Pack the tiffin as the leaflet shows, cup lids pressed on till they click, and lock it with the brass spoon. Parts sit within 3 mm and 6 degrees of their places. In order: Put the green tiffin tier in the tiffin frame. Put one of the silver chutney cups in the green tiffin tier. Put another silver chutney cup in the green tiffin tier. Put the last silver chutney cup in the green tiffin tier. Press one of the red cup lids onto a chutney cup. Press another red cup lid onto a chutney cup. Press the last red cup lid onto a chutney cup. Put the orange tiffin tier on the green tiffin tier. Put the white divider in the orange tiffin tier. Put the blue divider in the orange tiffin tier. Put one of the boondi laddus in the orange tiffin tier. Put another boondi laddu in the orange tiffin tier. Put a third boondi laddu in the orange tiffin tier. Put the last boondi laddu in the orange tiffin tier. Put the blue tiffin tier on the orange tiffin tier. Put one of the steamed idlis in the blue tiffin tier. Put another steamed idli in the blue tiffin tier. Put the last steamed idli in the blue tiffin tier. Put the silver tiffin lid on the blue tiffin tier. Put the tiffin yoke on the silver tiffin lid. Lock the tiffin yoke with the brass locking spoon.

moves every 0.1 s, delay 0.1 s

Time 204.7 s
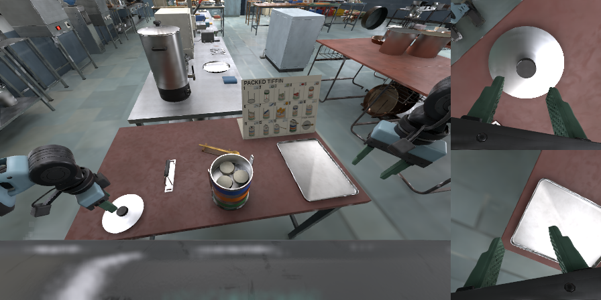C549 R602589315500600501427500568058e646541251 L408623303501600501427500568055e358548247 E500549

hold
L500501500
L500507500
L500515500
L500523500e502501508
L500530500
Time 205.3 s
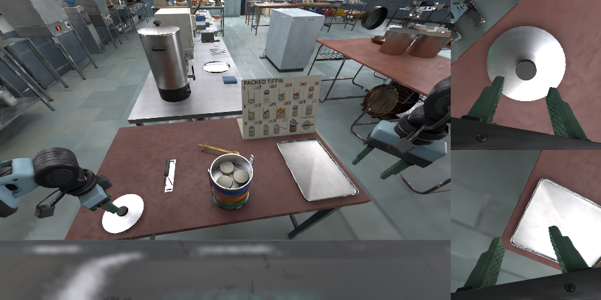C549 R602589315500600501427499568058e646541251 L408626303501600501427500568055e359549248 E500549

L499530501
L500528499
L500521500
L500514500
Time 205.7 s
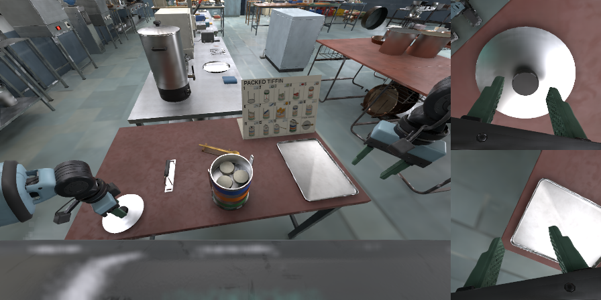C549 R602589315500600501427500568058e646541251 L408640303501600501427500568055e360551252 E500549

L500507500
L500502500
hold
hold
L500500500500500500460
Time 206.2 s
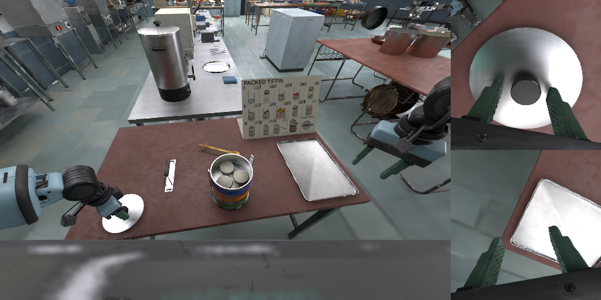C549 R602589315500600501427500568058e646541251 L408643304501600501427500568055e361552254 E500549

L500500500500500500460
L500500500500500500460
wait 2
L500500500500500500460
L500500500500500500490
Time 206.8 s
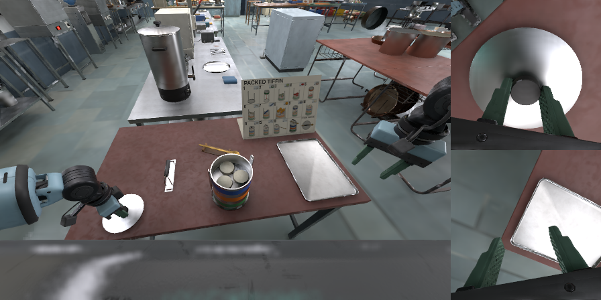C549 R602589315500600501427500568058e646541251 L408643304501600501427500568035e360552254 E500549

L500500500500500500490
L500499500500500500490
L500492500
L501482501
L506471502
L512463503
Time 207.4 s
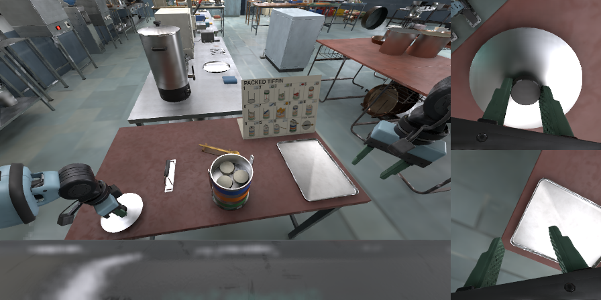C549 R602589315500600501427500568058e646541251 L408640304501600501427500568035e360551252 E500549

L524457505
L535454508e507486523
L543454510
L547456510
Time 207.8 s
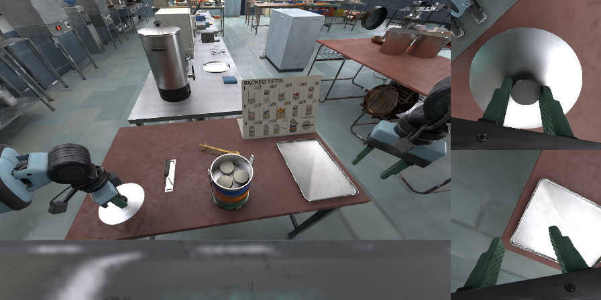C549 R602589315500600501427500568058e646541251 L418621306501600502427500568035e361546256 E500549

L549459510
L551462511
L553465512
L555468512500501500500e539478544
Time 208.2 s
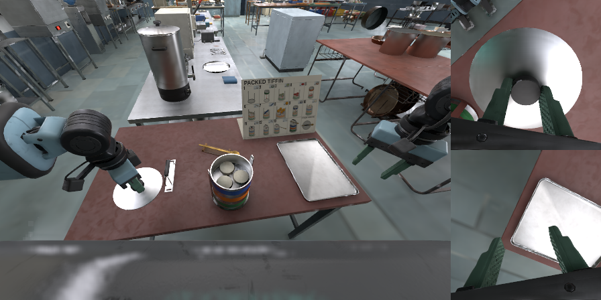C549 R602589314500600501427500568058e646541251 L439603309500600501427500568035e370539274 E500549

L556472512e543477541
L558475512500501499500e548481538
L560481512e551486535
L561484513e555487531
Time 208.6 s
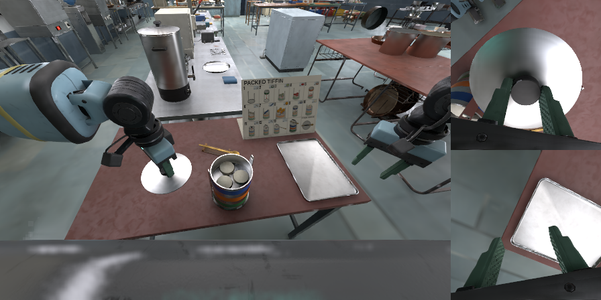C549 R602589315500600500427500568058e646541251 L464591315500600500428500569035e390530293 E500549

L562489513500501500500e557491527
L561494512e557495522
L556500510501501499500e554501517
L548505509501501499500e547504512
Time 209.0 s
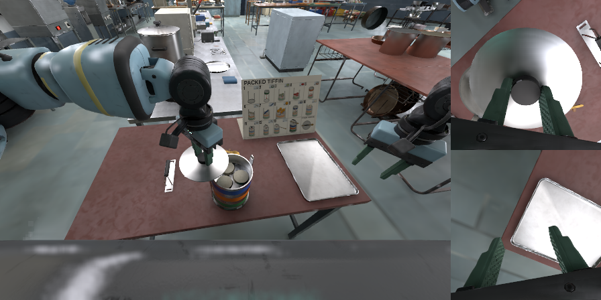C549 R602589315500600501427500568058e646541251 L491585320500600499428501570035e415526306 E500549

L534506507e534504507
L521505505e520502503
L509503503
L502502501500501500500
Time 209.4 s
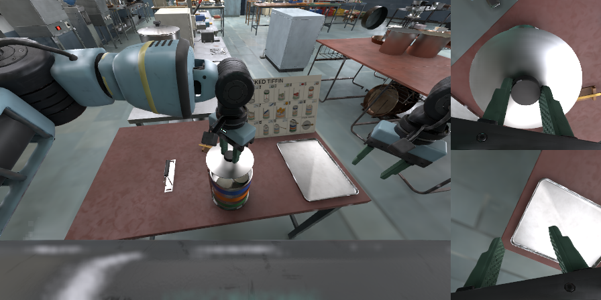C549 R602589315500600501427499568058e646541251 L507587323501600500429501570035e431527309 E500549

hold
hold
L499506500
L499513500
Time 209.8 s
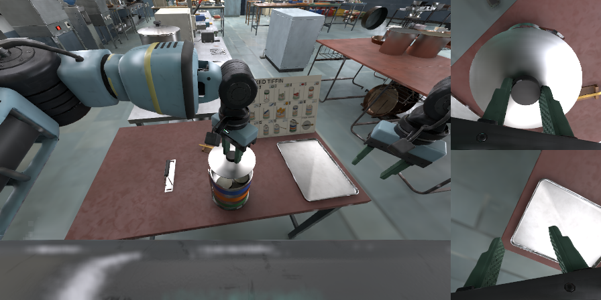C549 R602589315500600501427500568058e646541251 L508588323501600500430501571035e432528309 E500549

L499517500
L500519500
L500522500
L500524500
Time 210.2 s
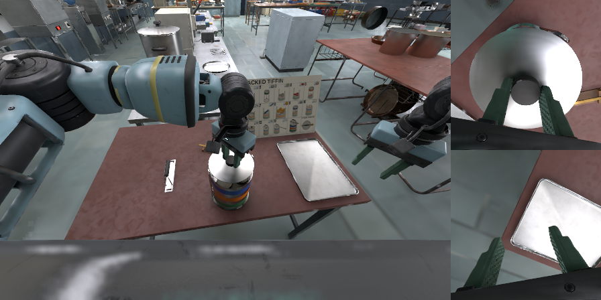C549 R602589315500600501427500568058e646541251 L508595323501600500429501571035e432532310 E500549

L500519500
L500512500
L500506500
hold
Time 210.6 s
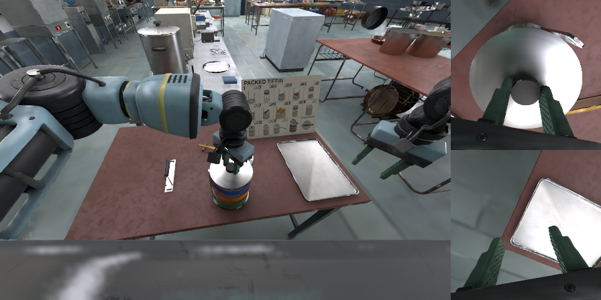C549 R602589315500600501427500568058e646541251 L508603323501600500430501571035e432536311 E500549

hold
L500500500
hold
hold
hold
L500500500500500500510
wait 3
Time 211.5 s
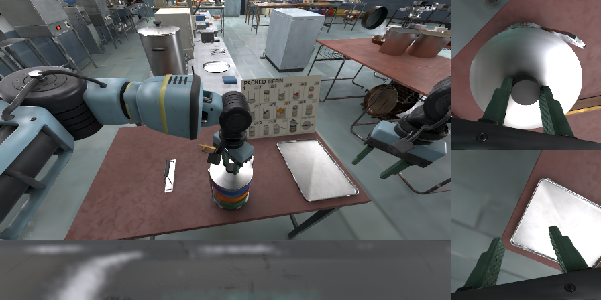C549 R602589315500600501427500568058e646541251 L508603323501600500430501571035e432537311 E500549

hold
hold
hold
L500495500
L500489500
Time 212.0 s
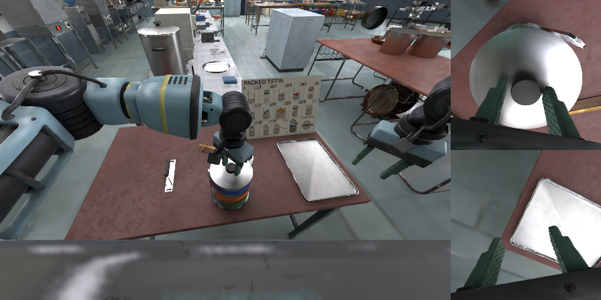C549 R602589315500600501427500568058e646541251 L508604323501600500430501571045e432537311 E500549

L497482501500497500500
L493479504500494500500
L481485508500489500500
L468495512500483500500
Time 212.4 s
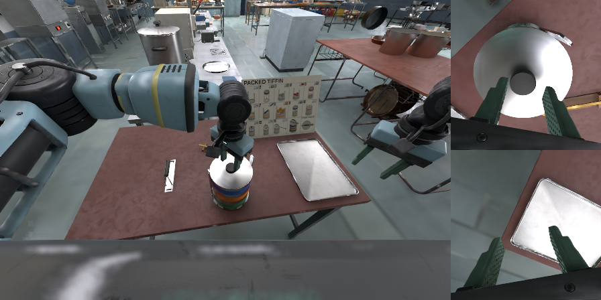C549 R602589315500600501427499568058e646541251 L507597324501600500426501568045e430533310 E500549

L456504513500479500500e462499492
L449512511500478500500e457502489
L447519506500478500500e455507487
L448524501500477500500e456511485
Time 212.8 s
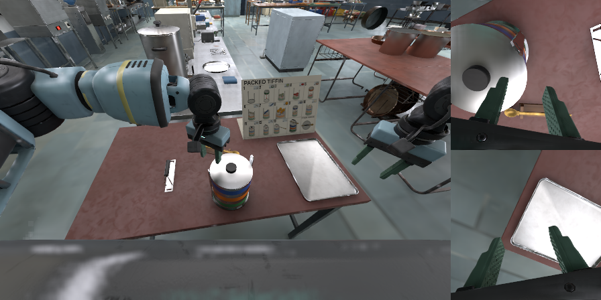C549 R602589315500600501427499568058e646541251 L489598329501600500410501543045e415533307 E500549

L451527497500478500500e459512482
L453529493500479500500e462513480
L459529490500480500500e467513481
L467527489499482500500
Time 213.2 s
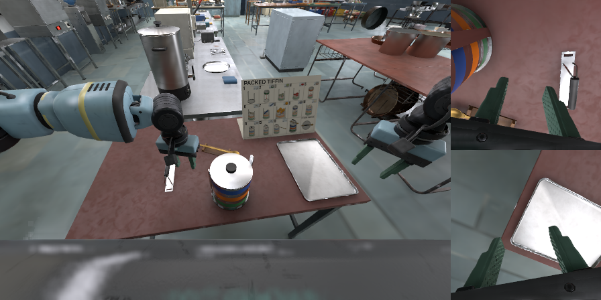C549 R602589315500600501427499568058e646541251 L467609329501600501401501511045e396538299 E500549

L478518492500486500500
L488511495500489500500
L494506497
L498502499500498500500
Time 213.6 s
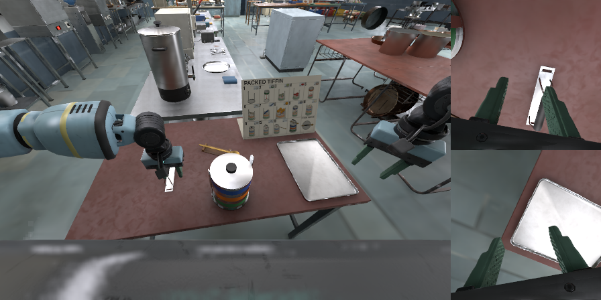C549 R602589315500600501427499568058e646541251 L457617325502600501401502490045e388543294 E500549

hold
hold
L496505504
L491510510
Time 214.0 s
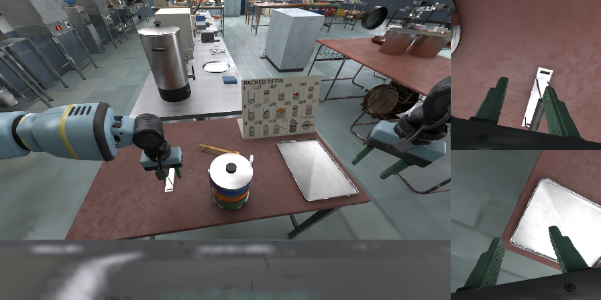C549 R602589315500600501427499568058e646541251 L456618325502600501401502486045e387543293 E500549

L484513517
L478513523
L475515524
L478516521
